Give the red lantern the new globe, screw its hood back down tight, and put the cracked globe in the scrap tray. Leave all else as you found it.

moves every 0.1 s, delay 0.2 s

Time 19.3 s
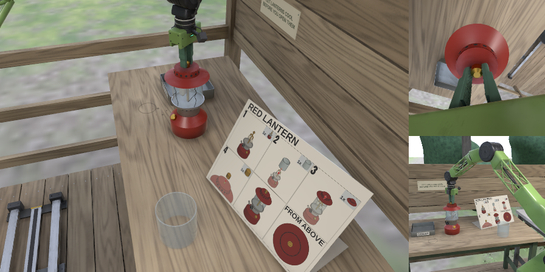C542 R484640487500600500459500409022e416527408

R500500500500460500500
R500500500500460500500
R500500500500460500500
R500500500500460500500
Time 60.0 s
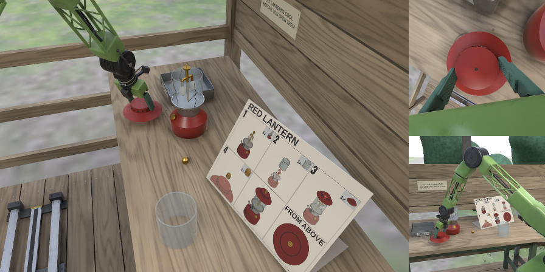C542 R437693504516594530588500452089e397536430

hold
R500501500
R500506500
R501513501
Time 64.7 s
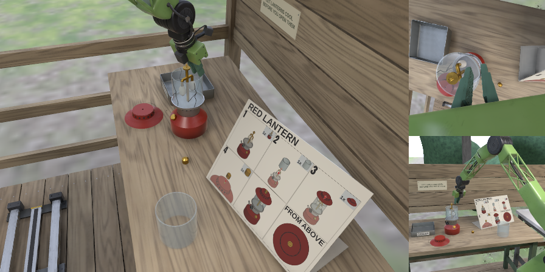C542 R496647480527592528572500430017e416518397

R500519500
R500510500
hold
R500500500
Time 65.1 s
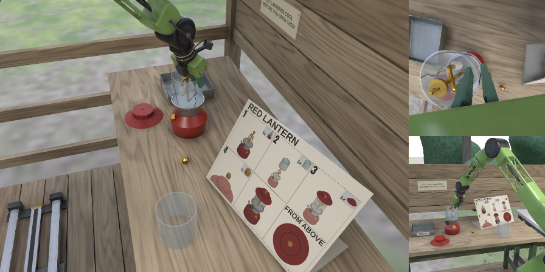C542 R496656480527592528572500430017e418522399

R500500500500500500483
R500500500
hold
hold
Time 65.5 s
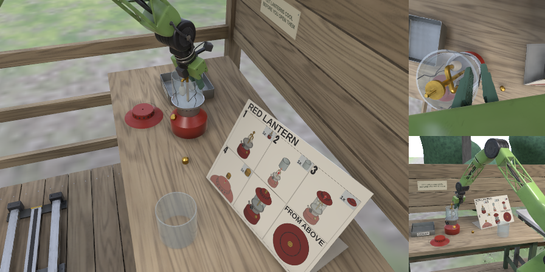C542 R496656480527592528572500430010e418522399

hold
hold
hold
hold
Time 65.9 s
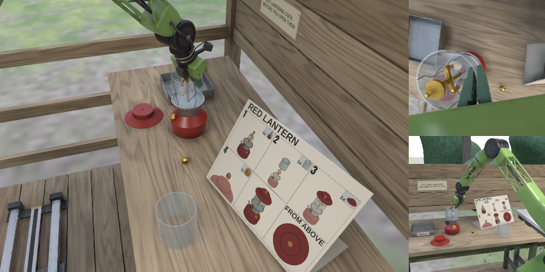C542 R496656480527592528572500430004e418522400

R500488500
R500474500
R499460500
R500453500
R500449502
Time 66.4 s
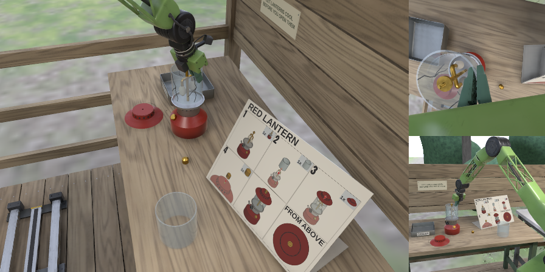C542 R496646480527592528572500430004e415517396

R500448505501499500500
R500451512
R499455519500499500500
R499465531500498500500
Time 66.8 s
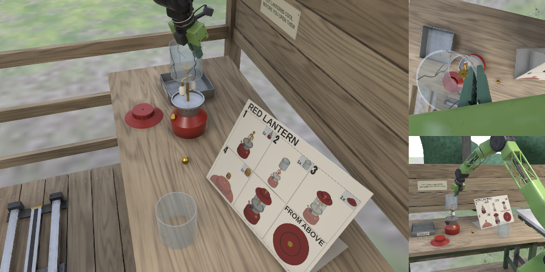C542 R496623482527592528573500431004e409510391

R499476541501497500500
R499493548501496500500
R498507549500496500500
R498518549500497500500
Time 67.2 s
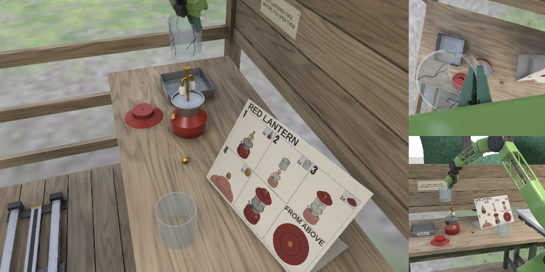C542 R495612499526592529575500434004e408514398

R498523547501497500500
R498526544501496500500
R499529542501497500500
R499532540501497500500
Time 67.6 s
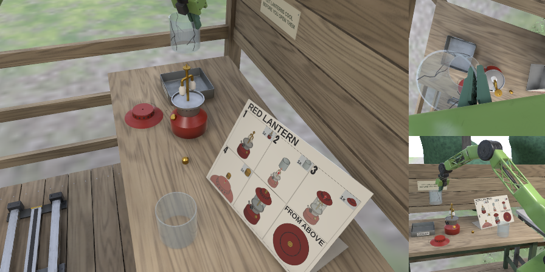C542 R494622520524592530579500438004e412529414

R498535538501497500500
R498538534501497500500
R498540530
R499543525500498500500
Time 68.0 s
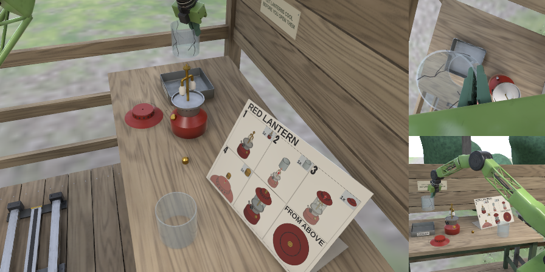C542 R493638537522592532581500442004e415545427

R499545521
R500547515501499500500
R499545508
R500536503
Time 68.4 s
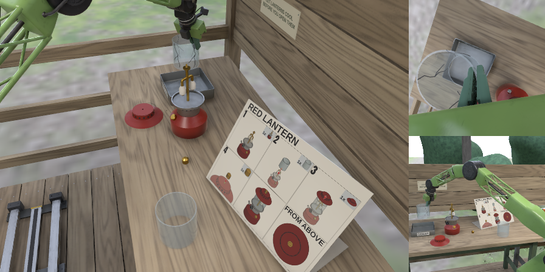C542 R493658547522592532583500444004e418560436

R500526501
R499512500
R499503500
hold
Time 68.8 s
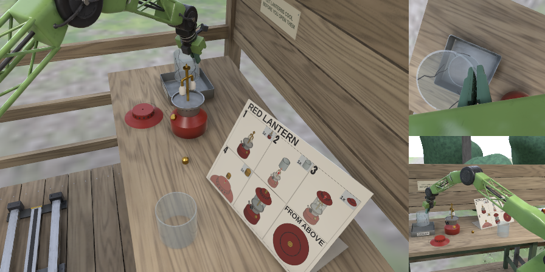C542 R493670548522592532583500444004e419566439

hold
R500509500
R501519501
R501527501
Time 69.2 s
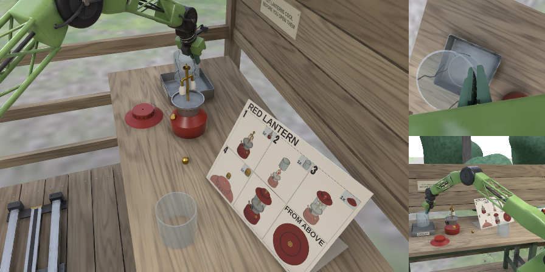C542 R492670548522592532583500444004e419566439

R500527500
R500522500
R500517500
R499512500
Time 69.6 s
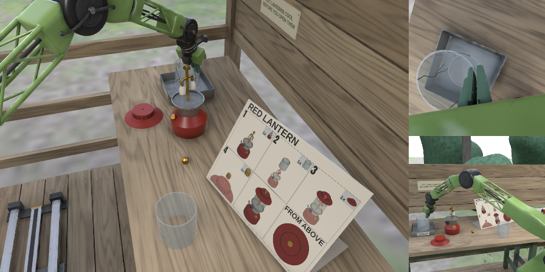C542 R493683548522592532583500444004e421573442

R499508499
R500504499
hold
hold
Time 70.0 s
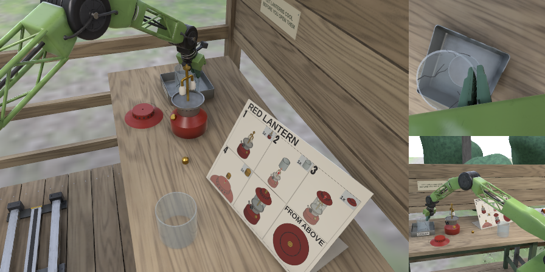C542 R493687548522592532583500444004e422575442

R500501501500500500511
hold
hold
hold
hold
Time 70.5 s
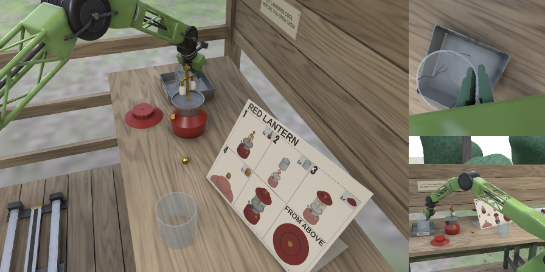C542 R493687548522592532583500444017e422575443

hold
R500486500
R500472500
R500458499
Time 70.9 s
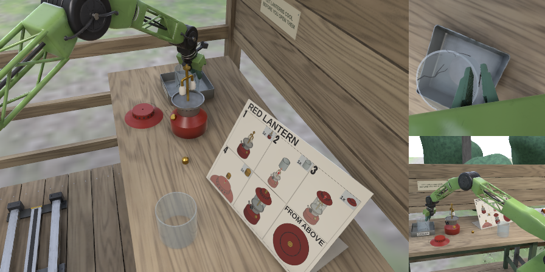C542 R493685548522592532583500444017e421574442

R500453500
R500448500
R499447499
R500447497
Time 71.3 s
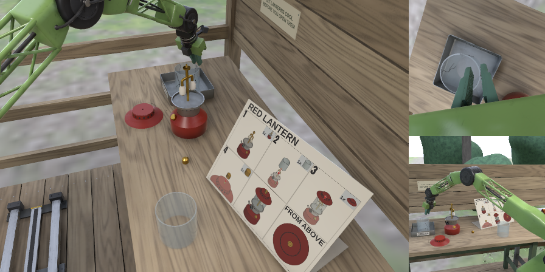C542 R493665548522592532583500444017e419564438

R500447494
R499449489500501500500
R498452481500502500500
R497458471500503500500
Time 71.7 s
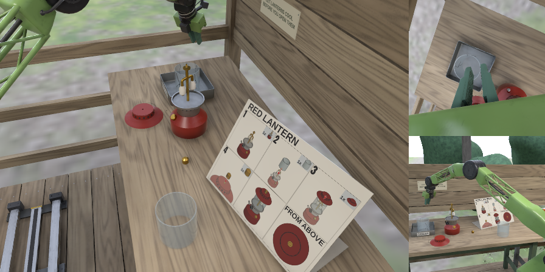C542 R492641545522592532582500443017e416552432

R496466461499503501500
R495478454499504501500
R495489450499505501500
R494499448499505501500
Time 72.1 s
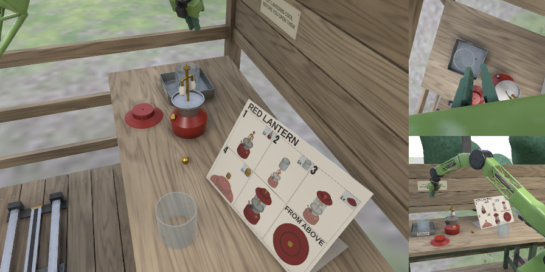C542 R491627531523592531580500440017e412539423

R495506447499504501500
R495511447499504501500
R494513448499505500500
R494514448499505500500
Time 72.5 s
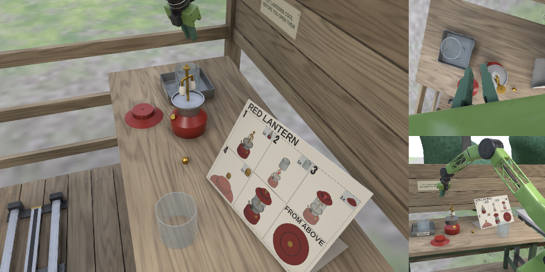C542 R489628505525593529575501434017e408520405

R494514449499505501500
R495515449499505501500
R495515449499504501500
R494514448499504501500
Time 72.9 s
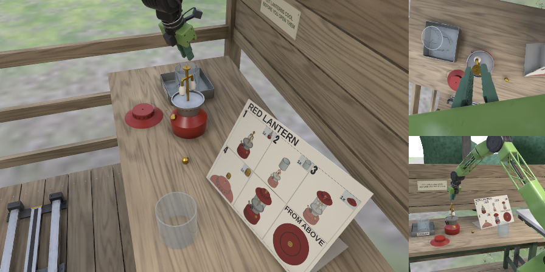C542 R487635482527593527570501428017e406511394

R495514448499505501500
R494515449499505501500
R494515449500504501500
R494515449500504502500
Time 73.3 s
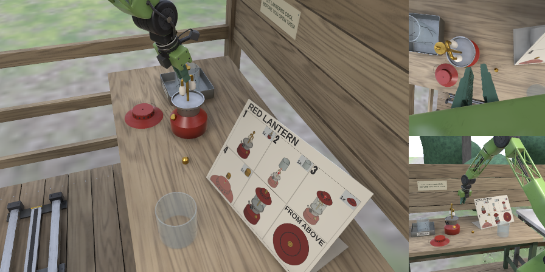C542 R484641459527593524565501424017e406504384

R495514449499504502500
R495514449499505501500
R494515448500505501500
R494515448499504501500
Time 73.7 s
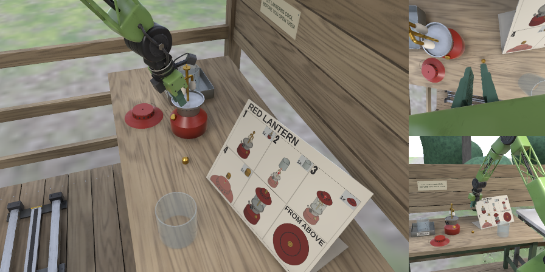C542 R482648436527594523559502419017e408500374

R495515448499505500500
R494516449499505500500
R494517449499505501500
R495518450498505501500
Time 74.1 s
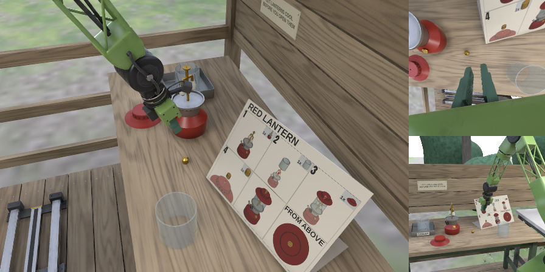C542 R480655413529594520553502415017e410498365

R495520450498504500500
R495523453499504500500
R496526458499504500500
R498526471499503500500
